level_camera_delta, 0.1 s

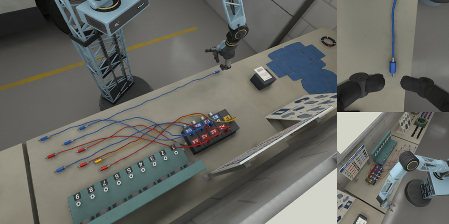R 388 804 765, 1 100 6, -43 -6 90, 23, tips 0 -24 158, 30 125 157, 0 22 160, -30 125 157. Base. Camera 907, 6 89 44, 100 -6 0

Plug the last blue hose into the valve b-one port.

R506518509502500499500t500499501i500500500m500500500r500501499 B500500500
